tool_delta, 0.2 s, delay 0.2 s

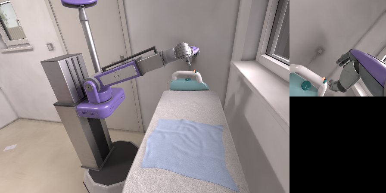R 274 233 934, 32 80 50, 43 -60 68, 55, tips 15 13 122, 21 83 123, 4 82 123, -13 83 119, -27 84 106. Camera 1337, -5 44 89, 99 12 0

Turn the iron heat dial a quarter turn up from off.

done
